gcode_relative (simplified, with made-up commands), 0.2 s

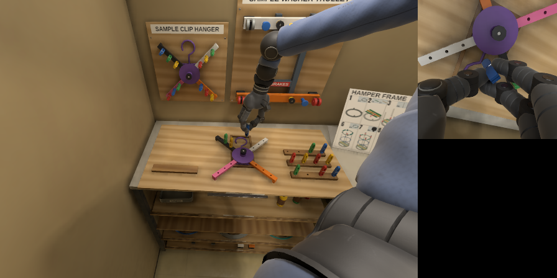R 633 -588 987, 4 14 -99, 26 96 14, 0, tips 0 -9 175, 15 14 179, -15 0 174. Base. Head -32 41. Camera 138 -67 1544, 63 -39 -67, -53 -85 -1

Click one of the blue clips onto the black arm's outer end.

G91 G1 X43.9 Y21.7 Z-0.2 A1.2 B0.1 C-5.3 S0.0
